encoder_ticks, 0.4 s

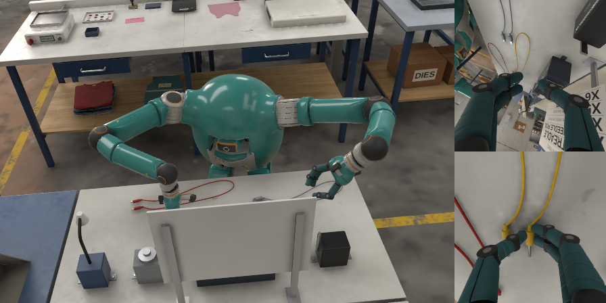R joints 113 64 -78 112 94 -84 58, 480 -134 16, 0 1 -100, 97 25 0, 7, tips 0 -13 145, 12 10 146, -12 11 146. L joints 150 103 -107 87 -34 91 47, 476 338 247, 0 -64 -76, 87 38 -32, 24, tips 0 21 145, 12 -20 146, -12 -20 146. Torso joints 348. Base. Camera 1460 306 1207, -75 -18 -64, -19 98 -5
3332,2778,1163,3320,3117,1092,2713,7,0,-13,145,12,10,146,-12,11,146,3757,3219,825,3035,1657,3081,2582,24,0,21,145,12,-20,146,-12,-20,146,348,0,0,2048

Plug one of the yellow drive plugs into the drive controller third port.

3391,2768,1177,3312,3170,1053,2659,0,0,-5,142,12,4,144,-12,5,144,3756,3219,825,3035,1657,3081,2581,24,0,21,145,12,-19,147,-12,-19,147,348,0,0,2048
